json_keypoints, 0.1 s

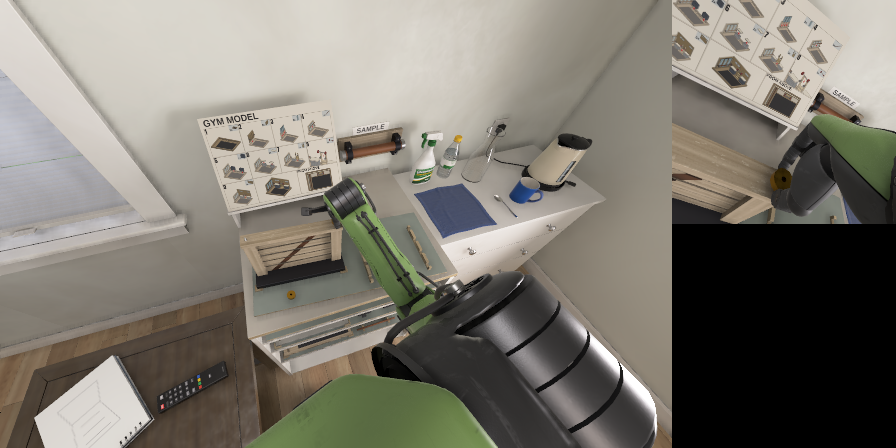R 495 -289 231, 0 -1 -100, 86 -50 1, 13, tips 12 27 124, 17 65 126, 7 45 69, -10 42 61. Base. Head -33 52. Camera 113 -42 791, 52 -34 -79, -55 -84 0
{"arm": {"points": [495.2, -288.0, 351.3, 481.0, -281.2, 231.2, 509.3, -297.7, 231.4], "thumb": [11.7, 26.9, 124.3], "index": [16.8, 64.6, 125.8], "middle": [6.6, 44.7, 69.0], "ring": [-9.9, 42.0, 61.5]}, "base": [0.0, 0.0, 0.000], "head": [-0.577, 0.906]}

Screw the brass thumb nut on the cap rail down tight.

{"arm": {"points": [495.2, -287.5, 351.6, 482.3, -281.6, 231.5, 508.1, -296.7, 231.7], "thumb": [16.7, 25.9, 124.3], "index": [14.8, 65.6, 125.8], "middle": [6.6, 44.7, 68.2], "ring": [-9.9, 42.0, 60.7]}}
